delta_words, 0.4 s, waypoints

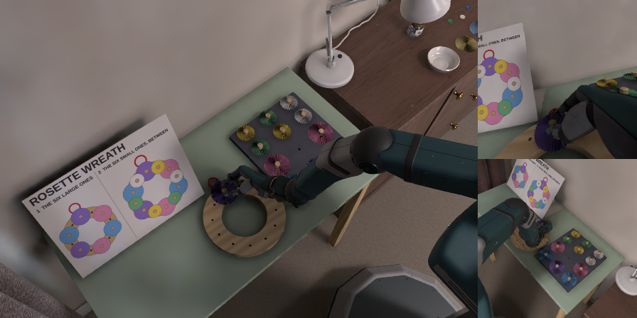R -45 1295 617, -78 59 -23, -29 -1 96, 3, tips 16 34 124, 16 60 126, 7 45 62. Base. Camera 2132, 0 87 49, 100 1 0

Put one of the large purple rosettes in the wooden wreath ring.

R right 1 up 9 open 5t500495500i499505500m500500500 B500500500
